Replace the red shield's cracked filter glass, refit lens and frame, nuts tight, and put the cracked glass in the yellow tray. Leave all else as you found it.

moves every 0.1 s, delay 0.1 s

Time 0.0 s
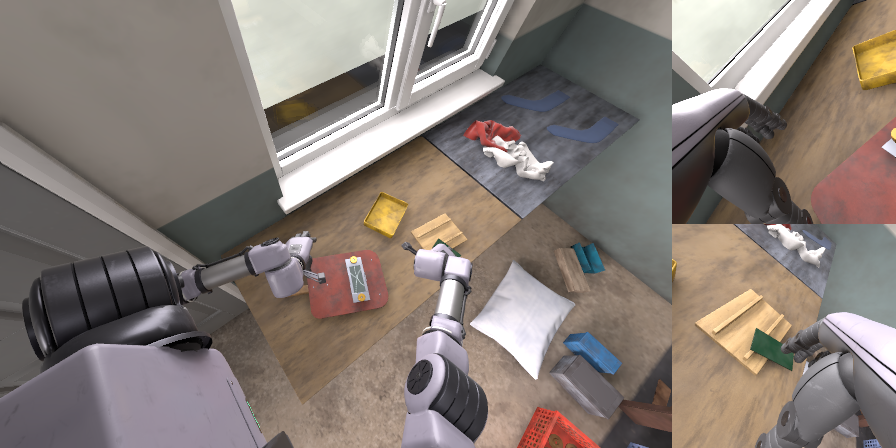C563 R578706321500600500580500560096t515488623i526605624m505606625r484606622l460602603e541615237 L478693320509599509498509400096t515512623i526395624m505394625r484394622l460398603e393637271 E554563

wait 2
Rr501490501l500498501
Rr504458494l505476507
Rr505436467l511447495
Rr504447447l512439467
Rr501476456l508460453
Rr500496477l502488464
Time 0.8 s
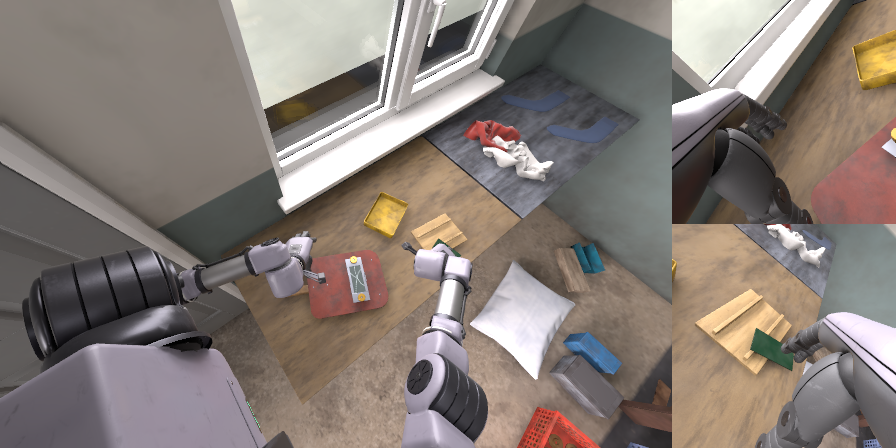C563 R578706321500600500580500560096t515488623i526605624m505606625r489543592l471550599e541615237 L478693320509599509498509400096t515512623i526395624m505394625r484394622l460398603e393637271 E554563

Rr500499493l499501484
Rr500500495l500501494
B500500501
B499499505
B499497511
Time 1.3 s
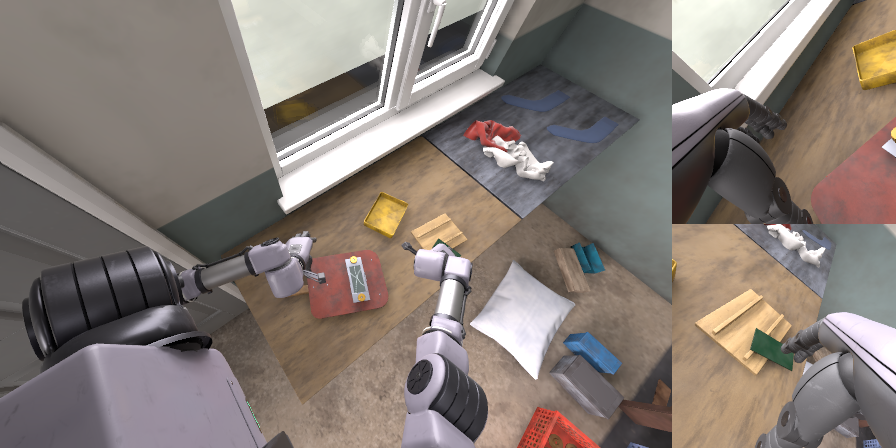C563 R578706321500600500580500560096t515488623i526605624m505606625r489540567l473538560e541615237 L478693320509599509498509400096t515512623i526395624m505394625r484394622l460398603e393637271 E554563

B498496517
B497494522
B497493527
B497492533
B496491538
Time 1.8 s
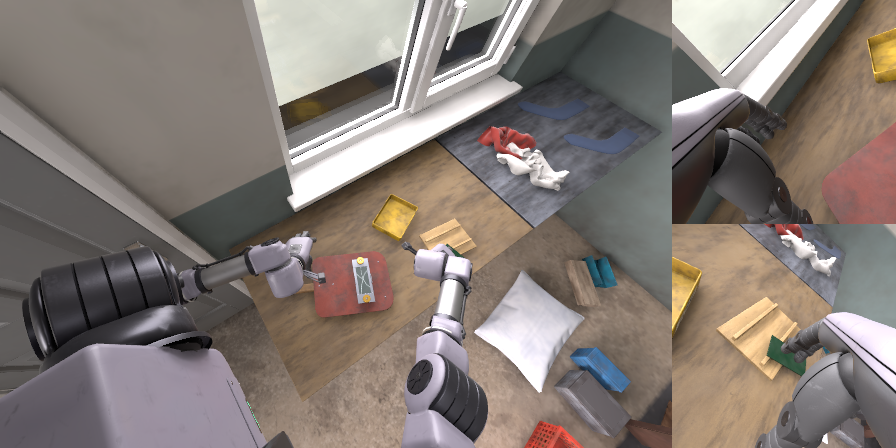C563 R578705321500600500580500560096t515488623i526605624m505606625r489540566l473537560e542614237 L478692319509599509498509400096t515512623i526395624m505394625r484394622l460398603e393636270 E554563

B495489543
B494488547
B494487552
B494486556
B494485559
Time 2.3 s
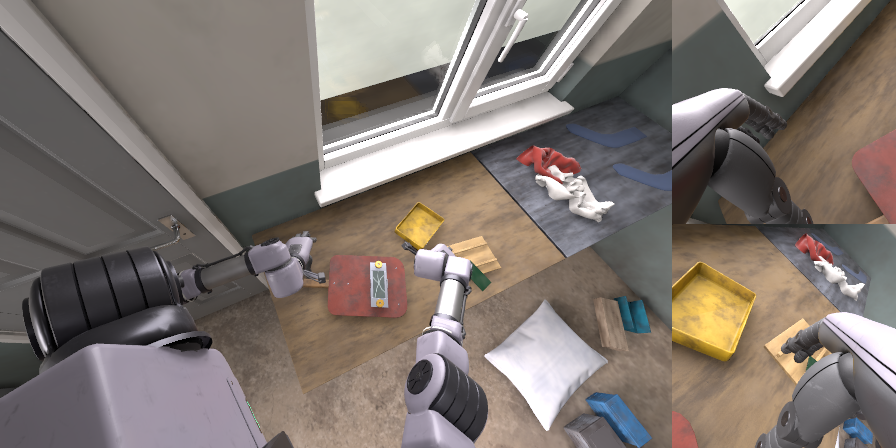C563 R576702320500600500580500561096t515488623i526605624m505606625r489540566l473537560e539611236 L476688318509599509499509400096t515512623i526395624m505394625r484394622l460398603e391633269 E554563

B493484564
B493483569
B493482572
B492481575
B492481577
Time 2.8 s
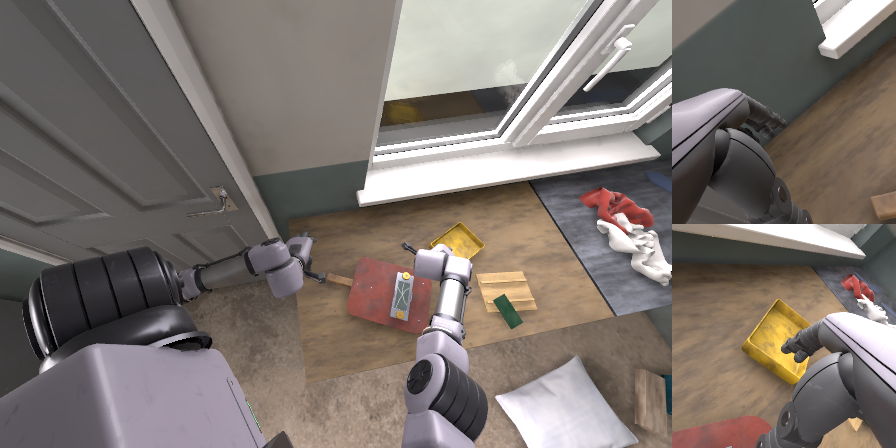C563 R573706321500600500580500561096t515488623i526605624m505606625r489540566l473537560e537615236 L474692319509599509499509400096t515512623i526395624m505394625r484394622l460398603e389637269 E554563

B492480579
B492479582
B491479583
B491479585
B491478587
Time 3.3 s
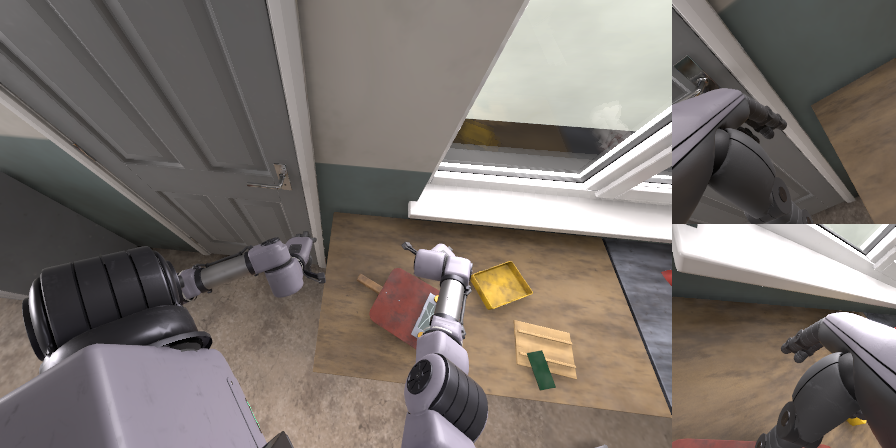C563 R574706322500600500579500561096t515488623i526605624m505606625r489540566l473537560e539615237 L475693319509599509500509400096t515512623i526395624m505394625r484394622l460398603e390637269 E554563

B491477589
B491478589
B492478588
B492478588
B491477588
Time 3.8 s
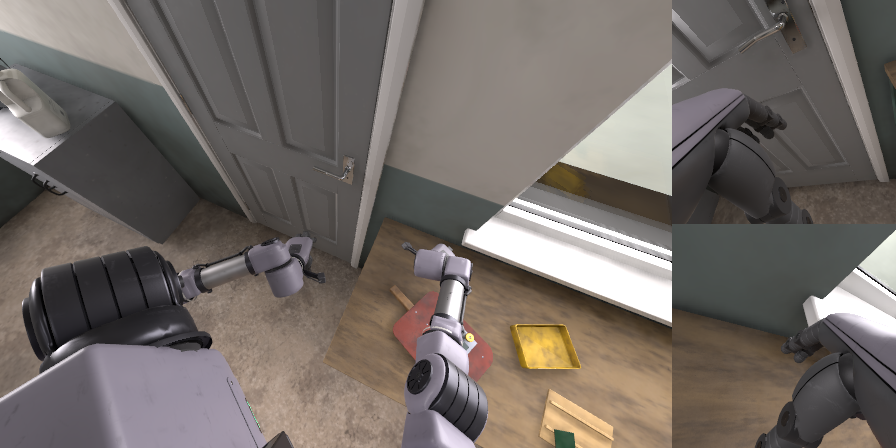C563 R572706322500600500579500561096t515488623i526605624m505606625r489540566l473537560e536615238 L472693320509599509499509400096t515512623i526395624m505394625r484394622l460398603e387637271 E554563

B491478587
B491479585
B492479584
B492479584
B492479581
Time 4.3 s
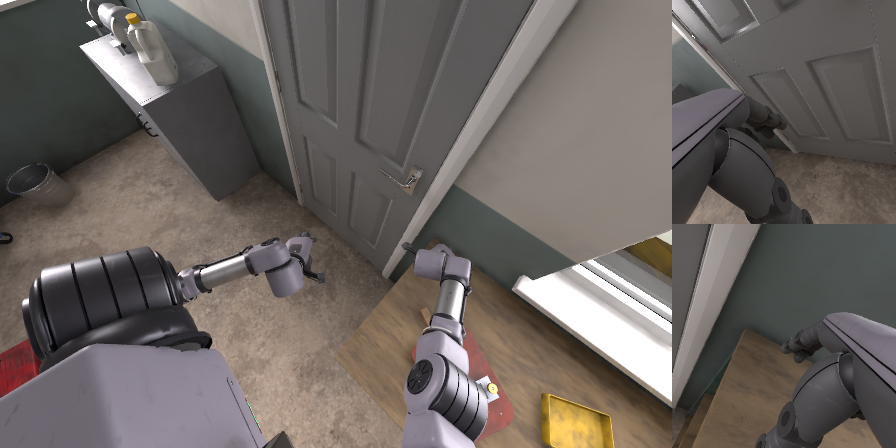C563 R575709323500600500579500561096t515488623i526605624m505606625r489540566l473537560e539618238 L475695320509599509499509400096t515512623i526395624m505394625r484394622l460398603e391640271 E554563

B491480579
B492481577
B493483571
B493483569
B493483566
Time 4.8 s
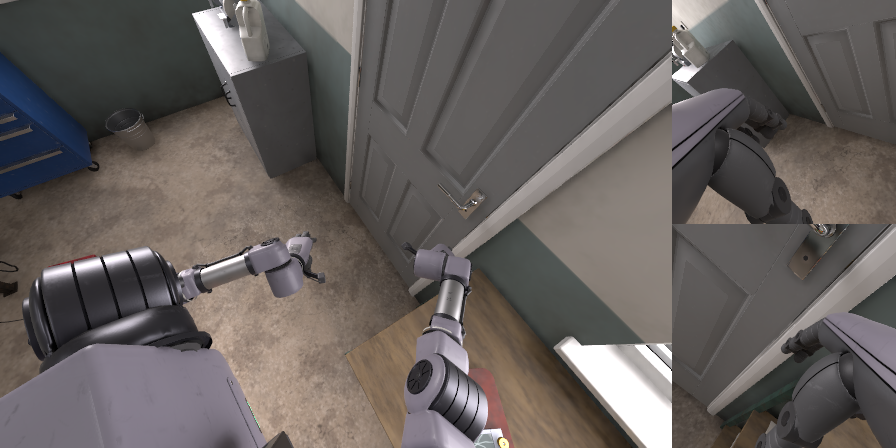C563 R574706319500600500579500561096t515488623i526605624m505606625r489540566l473537560e539615235 L475693317509599509499509400096t515512623i526395624m505394625r484394622l460398603e390637267 E554563

B493484561
B494486557
B494487554
B495488549
B495489544
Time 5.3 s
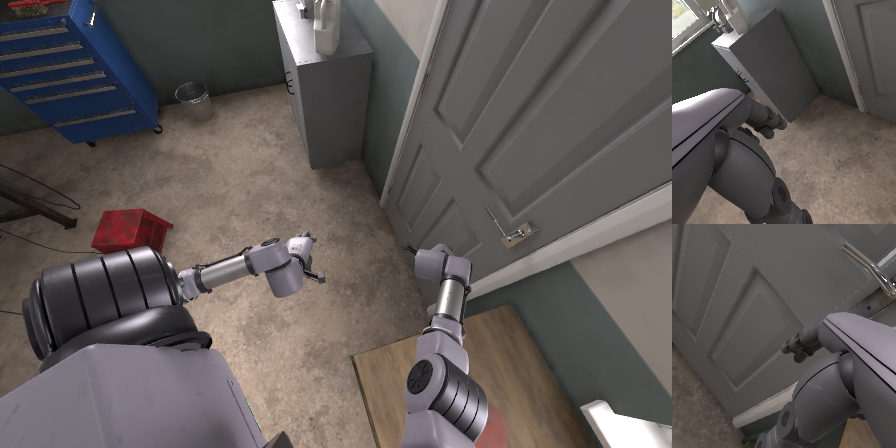C563 R574709318500600500580500560096t515488623i526605624m505606625r489540566l473537560e537618234 L475696316509599509498509400096t515512623i526395624m505394625r484394622l460398603e389640268 E554563

B496490538
B496492534
B497493529
B497494524
B498495518
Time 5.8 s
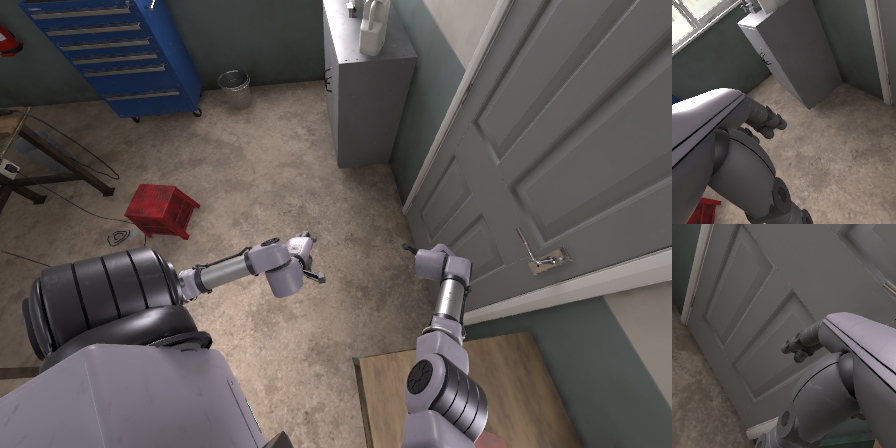C563 R578706321500600500580500560096t515488623i526605624m505606625r489540566l473537560e541615237 L478692319509599509498509400096t515512623i526395624m505394625r484394622l460398603e393637270 E554563

B498497512
B499499507
hold
hold
hold
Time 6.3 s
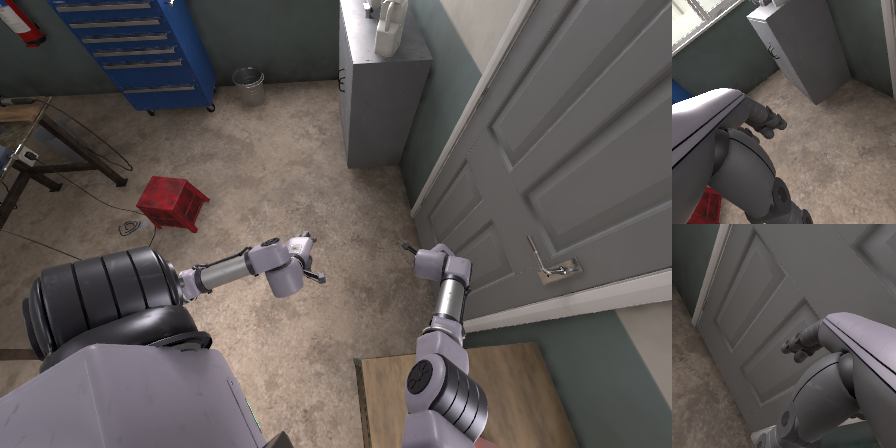C562 R581704324500600500581500559096t515488623i526605624m505606625r489540566l473537560e543613241 L481691324509599509497509400096t515512623i526395624m505394625r484394622l460398603e396636276 E554563

hold
E499500
E486500
E461500
E428500
E396500
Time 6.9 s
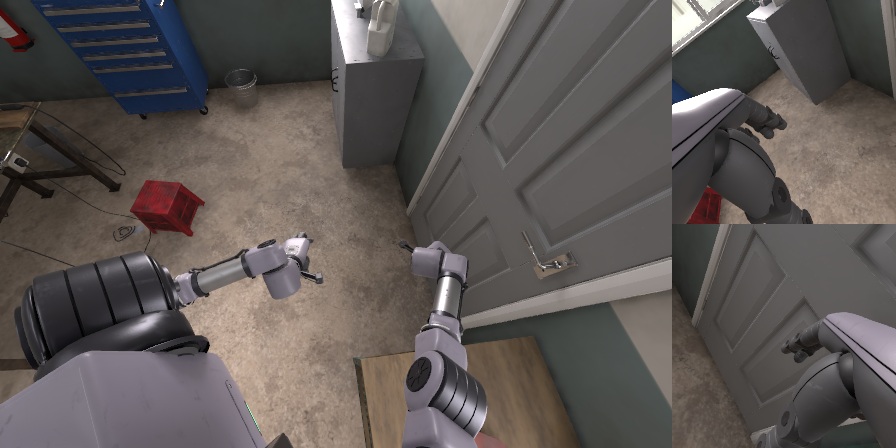C562 R576705324500600500580500560096t515488623i526605624m505606625r489540566l473537560e539614240 L477692322509599509498509400096t515512623i526395624m505394625r484394622l460398603e391637273 E551563

E370500
E353500
E348500
E357500
E377500
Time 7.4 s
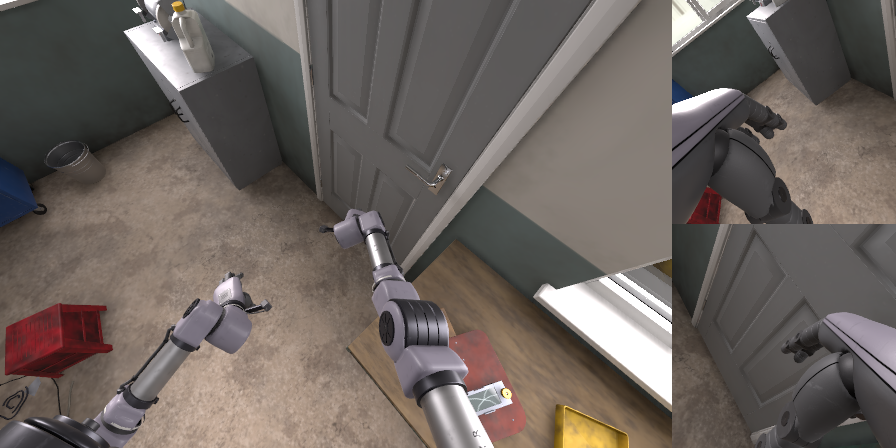C563 R511706348500600500531500595096t515488623i526605624m505606625r489540566l473537560e530615258 L431692290502599512556509418096t515512623i526395624m505394625r484394622l460398603e390637201 E513563

E406500
E442500
hold
hold
hold
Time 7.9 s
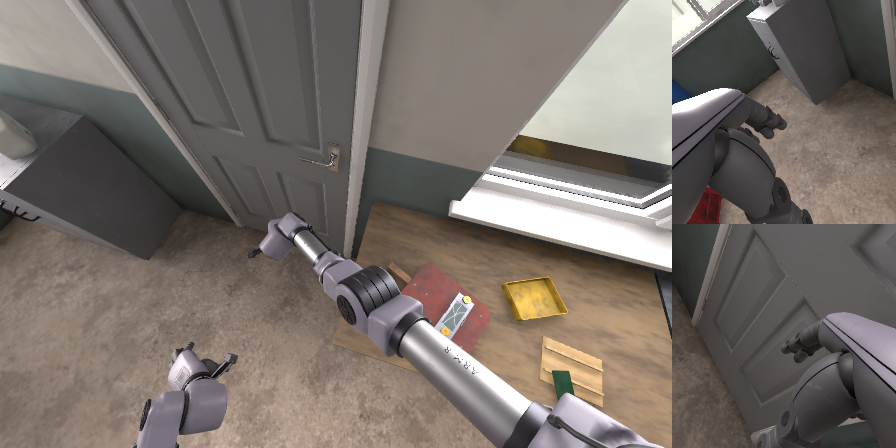C563 R453706339500600500475500597096t515488623i526605624m505606625r489540566l473537560e517615273 L416693246495599512591509460096t515512623i526395624m505394625r484394622l460398603e429637149 E486563

hold
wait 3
R500500501
R501501503502501501500
R503502506503502502500
R506503509505503504500
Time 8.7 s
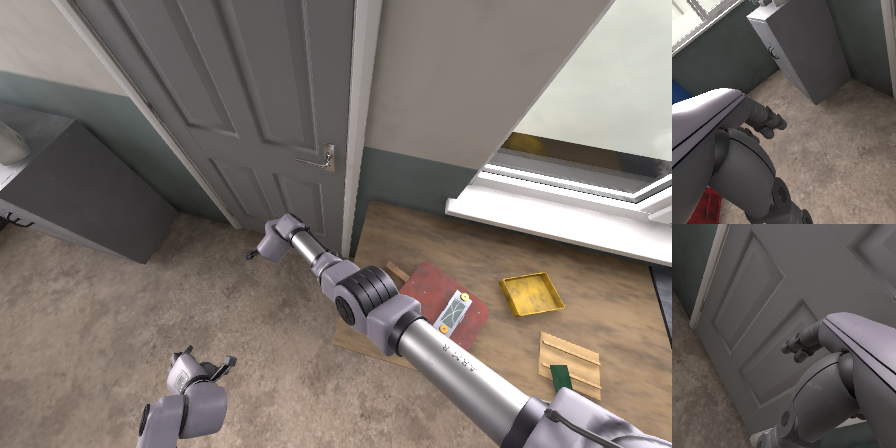C563 R451706339499600502474498597096t515488623i526605624m505606625r489540566l473537560e516616273 L416693245495599512592509462096t515512623i526395624m505394625r484394622l460398603e431637147 E485563

R508503513507504505500
R510504515509504506500
R510503518511505508500
R513504518512505509500
R516503517513504510500
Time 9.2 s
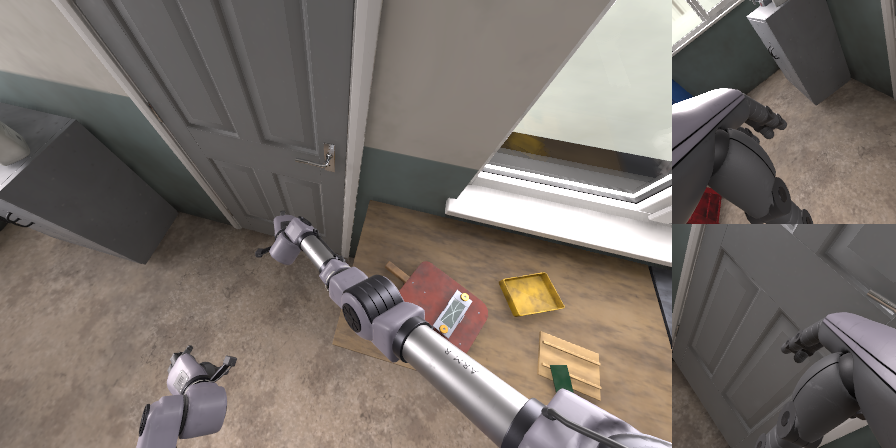C563 R455708347488598517483481597096t515488623i526605624m505606625r489540566l473537560e519621270 L416693245495599512592509462096t515512623i526395624m505394625r484394622l460398603e431637147 E485563

R519502516513502511500
R521501513514501512500
R523501510514499513500
R524501503513497513500
R526501496511494513500
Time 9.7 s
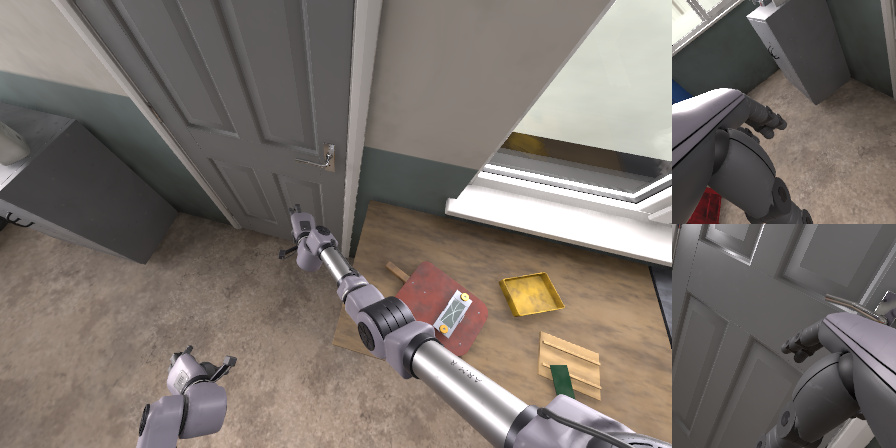C563 R465708355468586539491456589096t515488623i526605624m505606625r489540566l473537560e527633263 L416693245495599512592509462096t515512623i526395624m505394625r484394622l460398603e430637147 E485563

R525502489508492513500e522525471
R524502483505491513500e520522471
R518500479500490513500e517518472
R515499477496491514500
R513499475492491514500
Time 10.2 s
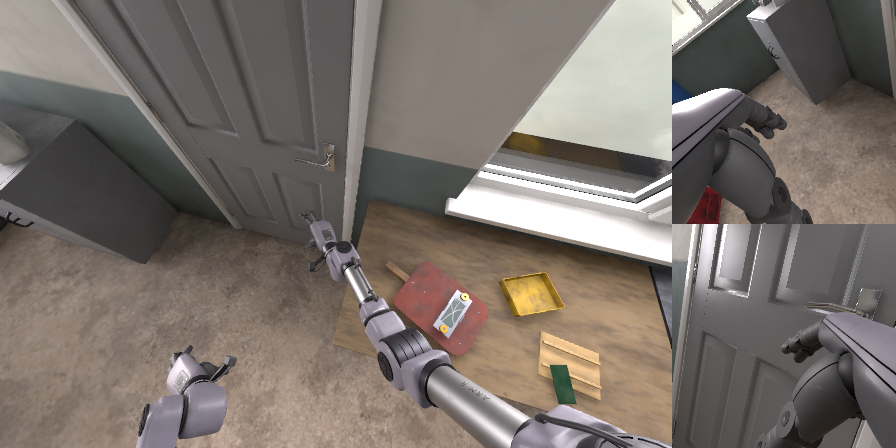C563 R476709348443573538489447584096t515488623i526605624m505606625r489540566l473537560e538644249 L416693245495599512592509462096t515512623i526395624m505394625r484394622l460398603e430637147 E485563

R514501472488491513500
R515503471485492511500
R515505469482494510500
R515506469479496508500
R517507469477498506500
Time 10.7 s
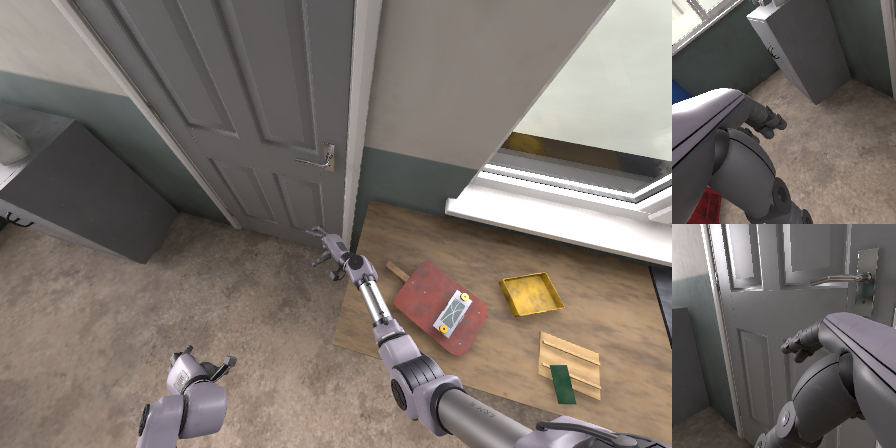C563 R483710332425566512486468594096t515488623i526605624m505606625r489540566l473537560e545650236 L416693245495599512592509462096t515512623i526395624m505394625r484394622l460398603e430637147 E485563

R521508469475500504500
R525509469473502502500
R527509471473505500500
R530509472472509498500
R533508473472513496500
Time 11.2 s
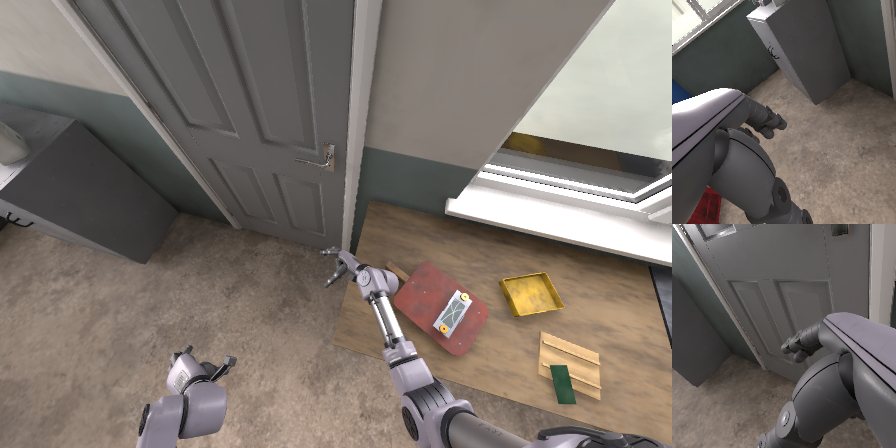C563 R496714314423562485491514599096t515488623i526605624m505606625r489540566l473537560e550652224 L416693245495599512592509462096t515512623i526395624m505394625r484394622l460398603e430637147 E485563

R536507474473516494500
R539506475474518492500
R541504477477521491500
R543502479479524490500
R545499479481526489500
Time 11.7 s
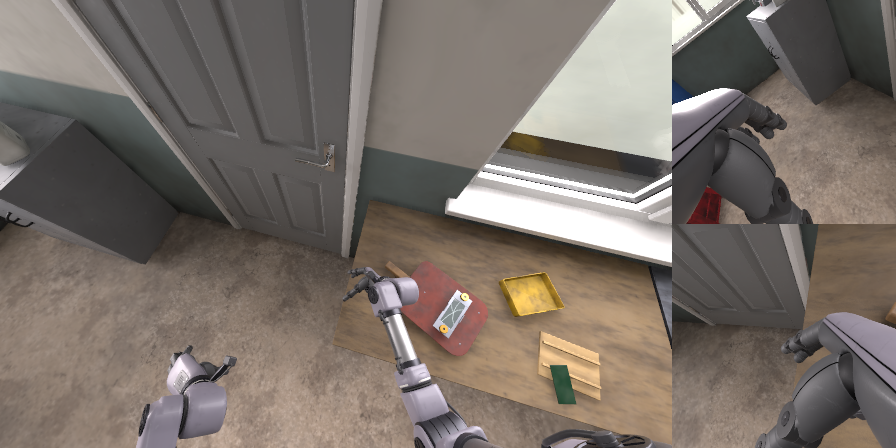C563 R516717301425563482527555579096t515488623i526605624m505606625r489540566l473537560e554653212 L416693245495599512592509462096t515512623i526395624m505394625r484394622l460398603e430637147 E485563

R546497481483528488500
R545495482486528488500
R546492482488530487500
R546489481491530486500
R545488480493529486500
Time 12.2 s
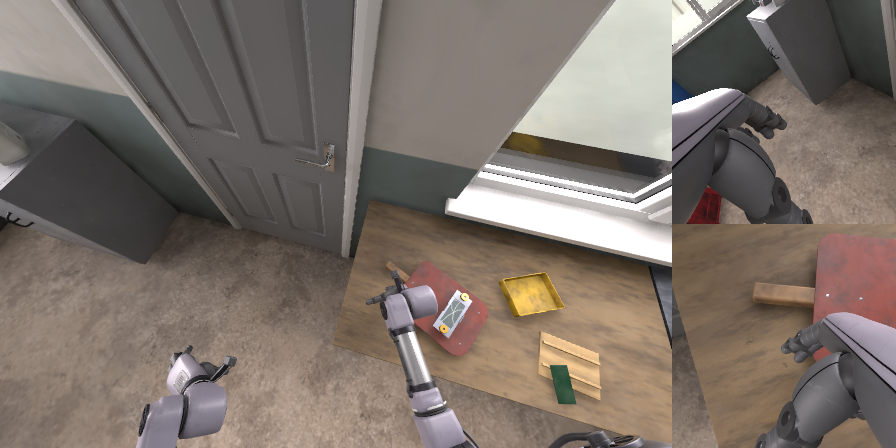C563 R542715292436577501572559536096t515488623i526605624m505606625r489540566l473537560e559652202 L416693245495599512592509462096t515512623i526395624m505394625r484394622l460398603e430637147 E485563

R544489477494528485500
R546488473494528483500
R544487470495526482500
R542486469496525481500
R538484470497523481500
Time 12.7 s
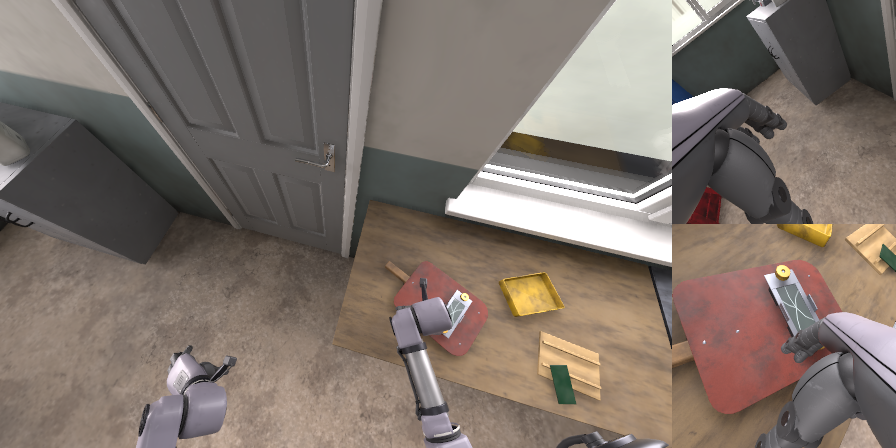C563 R568708279467593518593535489096t515488623i526605624m505606625r489540566l473537560e562649192 L416693245495599512592509462096t515512623i526395624m505394625r484394622l460398603e430637147 E485563

R533482473499521482500
R527483477500518485500
R523484480501515486500
R518486483501512488500
R514488486501510491500
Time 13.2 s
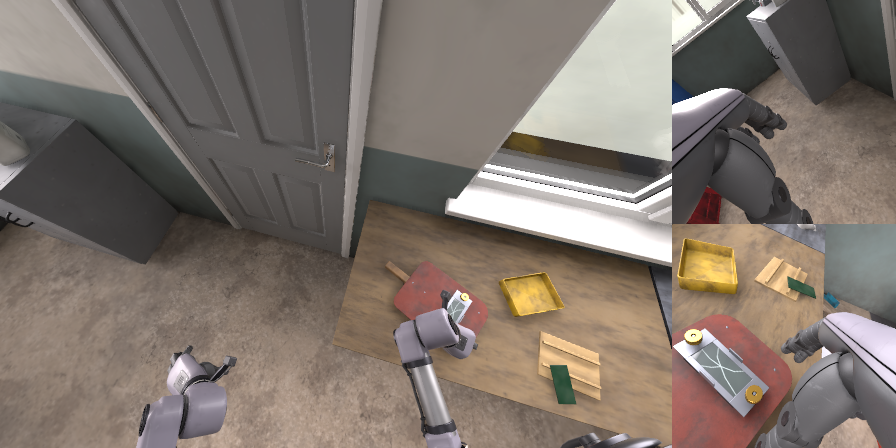C563 R585699266503597524590508456096t515488623i526605624m505606625r489540566l473537560e563647185 L416693245495599512592509462096t515512623i526395624m505394625r484394622l460398603e430637147 E485563

R510491490501507493500
R506494494500505495500
R502498497
hold
hold
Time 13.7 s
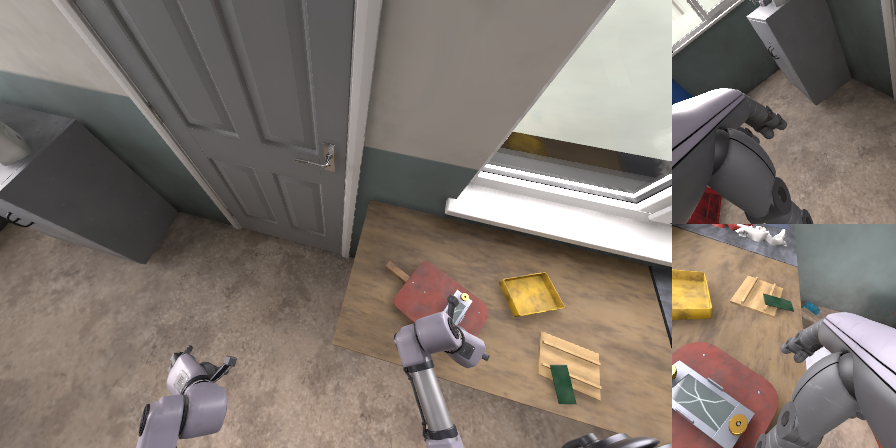C563 R589695262514596524585500448096t515488623i526605624m505606625r489540566l473537560e563646183 L416693245495599512592509462096t515512623i526395624m505394625r484394622l460398603e431637147 E485563

hold
R500501501
R501507503498502502500t500503501i500497501m500496500
R502515506495504505500t500507501i499493501m500493500
R504522509493506506500t500510501i499490501m500490500
R505527512491508507500t500511501i499490500m500489500
